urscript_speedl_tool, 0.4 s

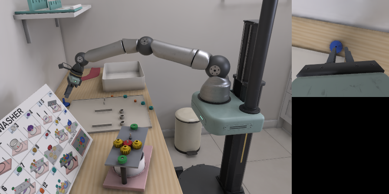R -465 516 1161, -47 86 -20, -39 0 92, 27. Base. Camera 1372, -1 42 91, 100 3 0

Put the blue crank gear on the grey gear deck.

speedl(in_tool([0.000, 0.001, 0.019, 0.00, 0.00, 0.00]), a=5)
rq_move(193)
set_base([0.000, 0.000, 0.000])
